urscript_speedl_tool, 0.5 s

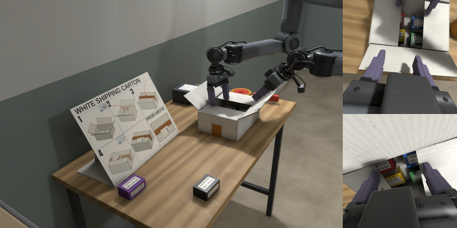R 192 547 1235, 11 99 -10, 69 0 73, 94. L 331 471 1094, -50 78 37, 62 2 79, 60. Camera 659, -2 44 90, 100 5 0

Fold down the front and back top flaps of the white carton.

speedl(in_tool([0.000, 0.000, 0.000, 0.00, 0.00, 0.00]), a=5) # right
rq_move(0) # right
speedl(in_tool([-0.114, 0.066, -0.060, -0.41, 0.24, 0.40]), a=5) # left
rq_move(93) # left
